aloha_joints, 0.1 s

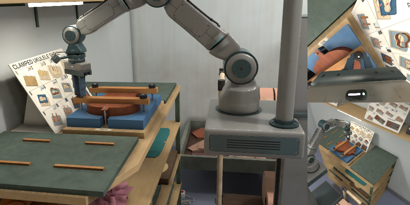R joints -3 42 -2 77 1 61 121, 665 23 1011, 0 0 -100, 87 -50 0, 26. Torso joints 564. Base. Camera 104 1244 1346, 21 -94 -28, -98 -20 -4
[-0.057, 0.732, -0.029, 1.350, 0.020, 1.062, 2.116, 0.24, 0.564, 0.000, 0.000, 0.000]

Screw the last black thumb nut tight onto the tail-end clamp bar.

[-0.137, 0.739, -0.152, 1.355, 0.107, 1.055, 2.534, 0.00, 0.564, 0.000, 0.000, 0.000]
